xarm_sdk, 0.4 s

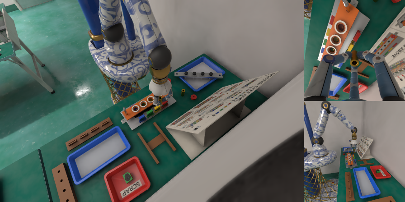R 463 3 126, 0 1 -100, 100 0 0, 14, tips 0 -15 146, 13 8 146, -13 7 145. Base. Camera 746 -204 678, -46 26 -85, 57 82 -5
arm.set_servo_cartesian([462.9, 2.8, 126.0, -179.8, -0.5, 89.9])
arm.set_gripper_position(86)
arm.move_thumb(0.0, -15.1, 145.9)
arm.move_index(13.4, 7.5, 145.8)
arm.move_middle(-13.2, 7.5, 145.4)
base.move(0.0, 0.0, 0.0)

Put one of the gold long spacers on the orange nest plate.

arm.set_servo_cartesian([426.6, -81.4, 148.9, -179.4, -0.2, 89.9])
arm.set_gripper_position(0)
arm.move_thumb(0.0, -8.9, 143.0)
arm.move_index(4.3, 1.9, 140.7)
arm.move_middle(-4.7, 2.7, 141.2)
